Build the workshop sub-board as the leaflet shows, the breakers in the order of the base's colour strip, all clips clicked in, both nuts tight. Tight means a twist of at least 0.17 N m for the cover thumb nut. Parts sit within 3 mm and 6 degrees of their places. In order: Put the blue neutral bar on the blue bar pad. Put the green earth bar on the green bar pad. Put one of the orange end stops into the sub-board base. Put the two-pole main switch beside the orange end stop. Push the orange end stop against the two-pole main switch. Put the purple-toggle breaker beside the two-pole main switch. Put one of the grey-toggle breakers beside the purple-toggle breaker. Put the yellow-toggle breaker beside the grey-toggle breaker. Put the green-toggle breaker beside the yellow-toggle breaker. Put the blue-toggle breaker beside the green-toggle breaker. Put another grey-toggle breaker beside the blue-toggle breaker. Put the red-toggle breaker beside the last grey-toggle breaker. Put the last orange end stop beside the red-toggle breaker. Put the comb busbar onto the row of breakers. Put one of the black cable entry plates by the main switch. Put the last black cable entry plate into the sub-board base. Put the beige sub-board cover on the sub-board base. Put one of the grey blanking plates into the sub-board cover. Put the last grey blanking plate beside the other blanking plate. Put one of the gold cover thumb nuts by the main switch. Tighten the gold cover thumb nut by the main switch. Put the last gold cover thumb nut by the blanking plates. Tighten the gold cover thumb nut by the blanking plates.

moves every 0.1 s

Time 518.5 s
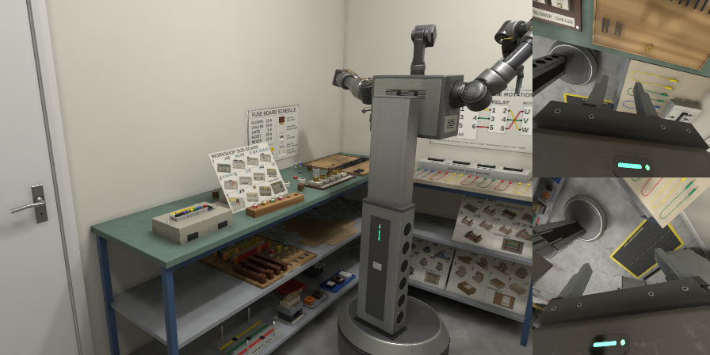C514 R783526739500600500596500527110e782454676 L667594876500600500564500576045e610508870

hold
hold
hold
hold
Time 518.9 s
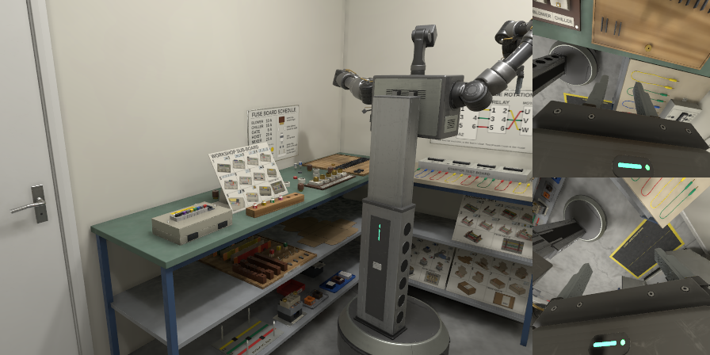C514 R783526740500600500596500527110e782454676 L668594877500600500565500576045e610508870

L501506505
L503515512
L506528521
L508537528
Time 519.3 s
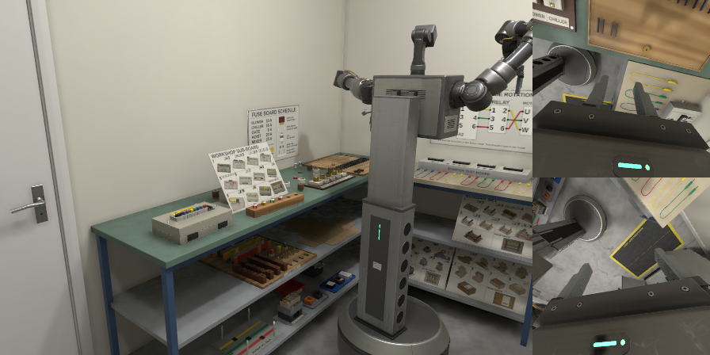C514 R783526739500600500596500527110e782454676 L669600881500600500565500576045e613511871

L509543533
L508543534
L507540532
L507536528e524516504
